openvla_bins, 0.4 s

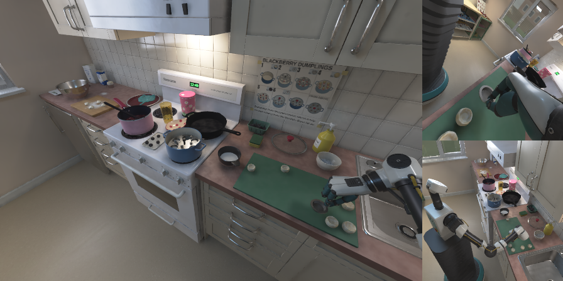R 430 231 604, -16 75 64, -96 -27 7, 0, tips 15 37 124, 17 51 125, 6 44 67, -10 41 60, -21 39 54. Base. Head 2 38. Camera 1564, 0 -79 -62

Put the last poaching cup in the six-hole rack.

102 71 130 128 160 154 1 129 129 129 128 128 128 128 129 126 128 129 128 128 129 127 128 128 128 128 128
